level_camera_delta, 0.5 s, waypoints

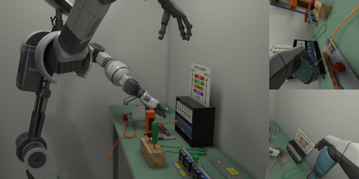R 182 14 1364, 0 100 0, 86 0 51, 119, tips 21 -14 152, 30 130 154, 6 130 155. L 173 484 1675, 64 68 35, -50 3 86, 8, tips 21 -38 154, 24 -78 154, 9 -54 92. Base. Camera 1470, 0 19 98, 100 -2 0

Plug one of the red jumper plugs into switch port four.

R500500500500500500500 L409513552500435502501t500500500i500500500m500500500
